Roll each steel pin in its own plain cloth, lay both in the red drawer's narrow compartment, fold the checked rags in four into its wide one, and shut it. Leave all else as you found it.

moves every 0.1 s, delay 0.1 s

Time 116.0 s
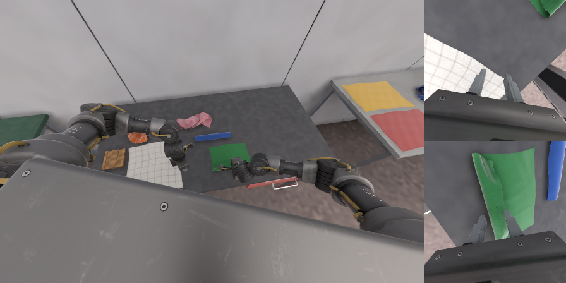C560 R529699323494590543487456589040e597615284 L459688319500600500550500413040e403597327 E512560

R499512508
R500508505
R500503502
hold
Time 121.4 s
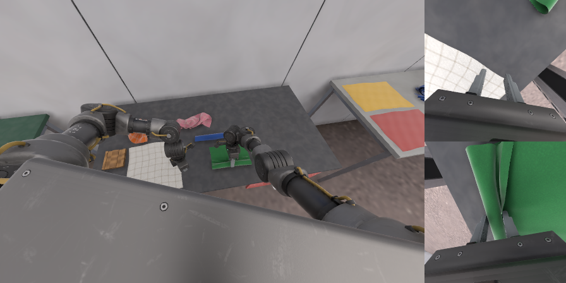C560 R528703328506591460487541590031e550614293 L459689319500600500550500413040e403597327 E512560

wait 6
R500499500500500500515
R500498501501500500521
R500499503507500501500
R499501505513500502514
R499502504517500503500
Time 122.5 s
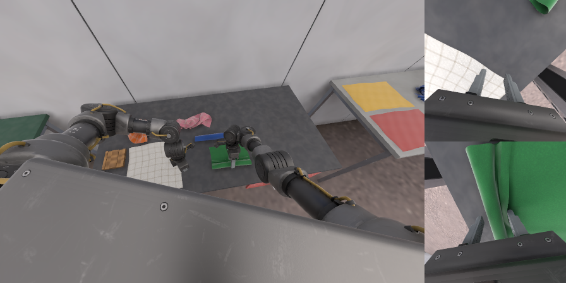C560 R528702328505593465486536592059e552619288 L459689319500600500550500413040e403597327 E512560

R499502504518500503500
R500501503518500503500
R500500503518500503504
R500499502519501503500
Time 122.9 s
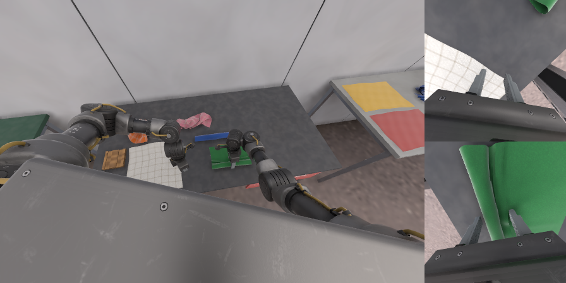C560 R528703330502599488486512598064e558630275 L459689319500600500550500413040e403597327 E512560

R499499501519500503500
R499498501519500503500
R500498501519500503500
R500498501518500503500
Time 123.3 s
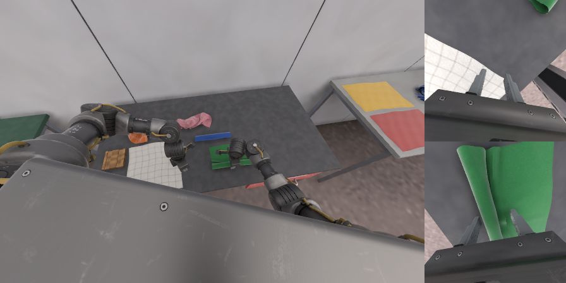C560 R528702331499599514486486598064e570635264 L459689319500600500550500413040e403597327 E512560

R500498500518500503503
R499498501518500503500
R500498499517500503500
R501499499511499502500
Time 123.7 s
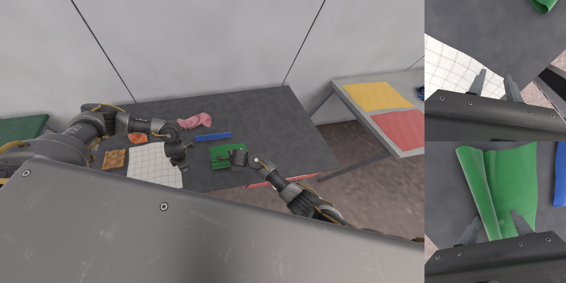C560 R527701331495593537487463592067e587634261 L459689319500600500550500413040e403597327 E512560

hold
hold
hold
hold
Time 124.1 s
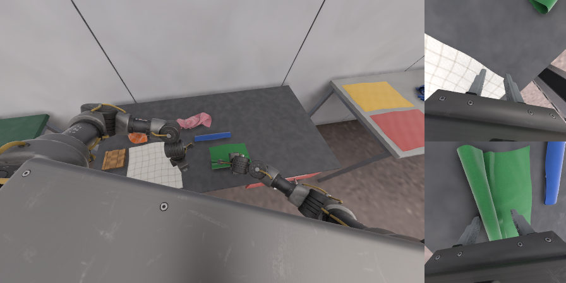C560 R527701331494590543487457589067e590633261 L459689319500600500550500413040e403597327 E512560

hold
R500500499501500500494
R500501497
R501501496500500500494
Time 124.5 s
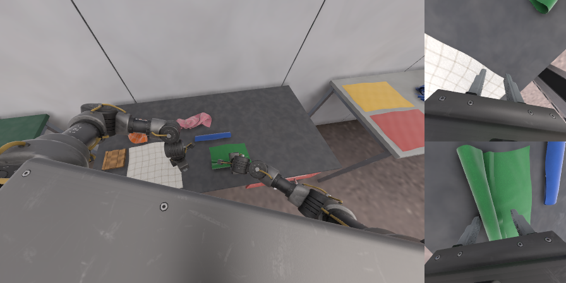C560 R527701331494590543487456589061e590633261 L459689319500600500550500413040e403597327 E512560

R501501497
R501502497500500500494
R500502496
R501502496500500500494
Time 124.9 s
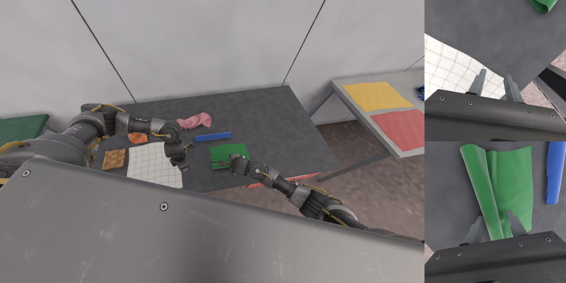C560 R528702329494590543487456589049e591633260 L459689319500600500550500413040e403597327 E512560

R500501497
R500501498500500500494
hold
R500500499500500500497
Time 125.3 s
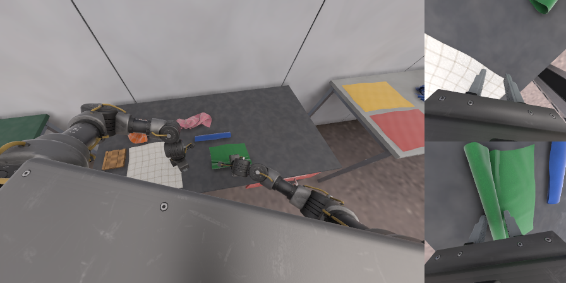C560 R528702328494590543487456589037e591633260 L459689319500600500550500413040e403597327 E512560

hold
hold
R500500500500500500494
hold
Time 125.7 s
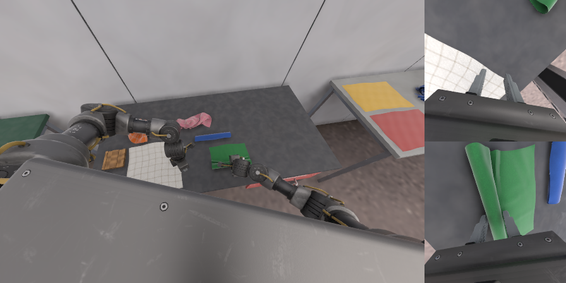C560 R528702328494590543487456589032e591633260 L459689319500600500550500413040e403597327 E512560

R500500501500500500494
hold
hold
R500500500
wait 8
R500500502493501499500
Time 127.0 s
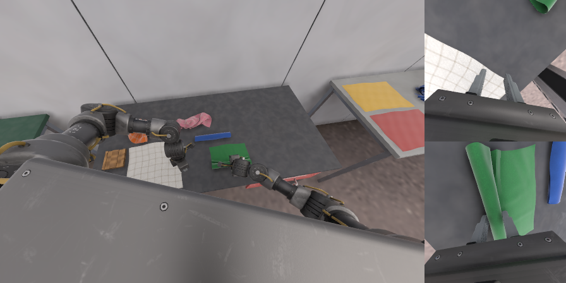C560 R528702328494590543487456589031e591633260 L459689319500600500550500413040e403597327 E512560

R500500503487501498500
R500500503483500498500
R500500502483500497500
R500500502482500497500
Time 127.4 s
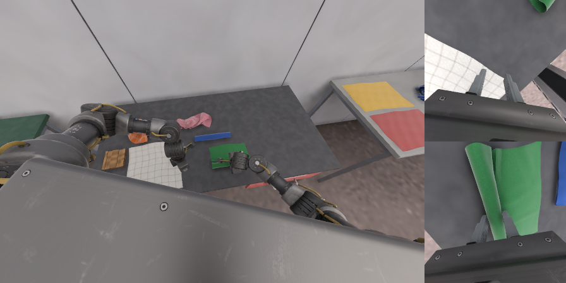C560 R528702329496597524486476596031e577636261 L459689319500600500550500413040e403597327 E512560

R501500502482500497500
R501500502482500497500
R500500502483500497500
R500500502482500497500
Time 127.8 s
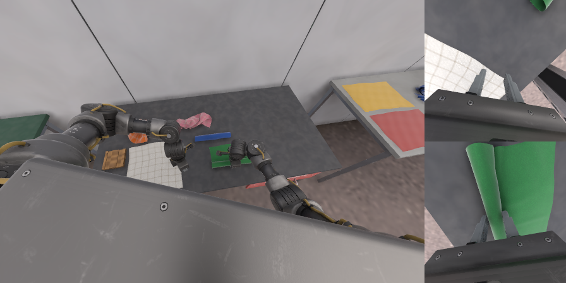C560 R528702330499600502486498599031e561632271 L459689319500600500550500413040e403597327 E512560

R500501501482500497500
R499501501482500497500
R499500502482500497500
R499500502482500498500e483459544
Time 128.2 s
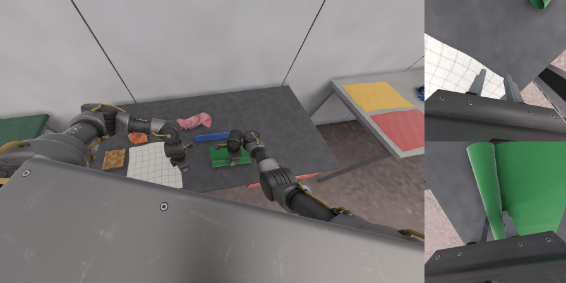C560 R528702331503597478486522596031e554620287 L459689319500600500550500413040e403597327 E512560

R499500502483500498500
R500500500489500498500
hold
hold
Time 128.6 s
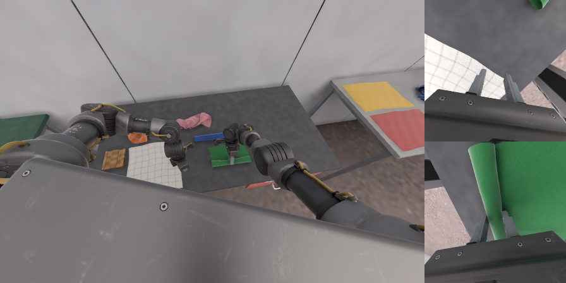C560 R527702331506591459487541590031e548608297 L459689319500600500550500413040e403597327 E512560

hold
hold
hold
hold
